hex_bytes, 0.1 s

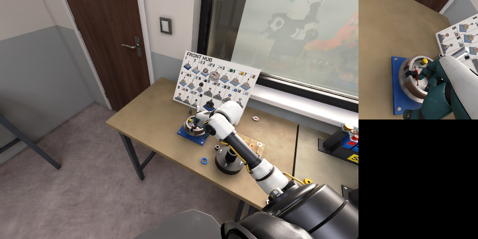R 101 575 468, -5 100 -3, -47 0 88, 42, tips 15 8 124, 15 86 126, 6 44 75, -10 40 66, -21 39 60. Base. Head -27 46. Camera 653, 0 73 69, 100 0 0

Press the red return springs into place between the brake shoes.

8008008008008008008F4800800800800800800800800800800800800800800800800800800800800
